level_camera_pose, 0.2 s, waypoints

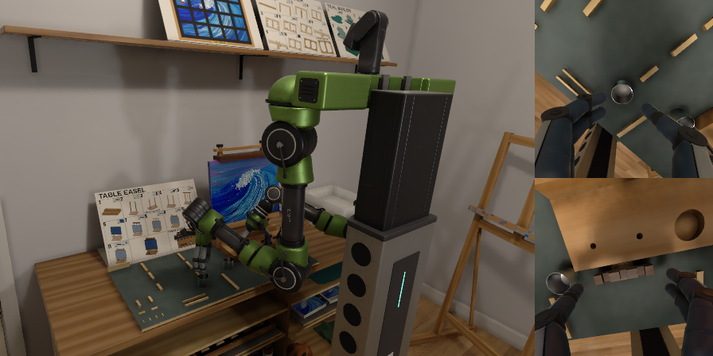R -14 696 1307, -5 100 7, 86 0 52, 113, tips 0 -65 146, 12 65 146, -12 65 146. L -184 676 1130, 0 100 0, 17 0 99, 46, tips 0 32 146, 12 -31 147, -12 -31 147. Base. Camera 773, 2 29 96, 100 -6 0
R497674577495600507586500552113t500500500i500500500m500500500 L454669533500600500517500599046t500500500i500500500m500500500 B500500500

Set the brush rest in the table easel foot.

R496680577495600507585501552113 L454669532500600500517500599047t500499500i500499500m500499500
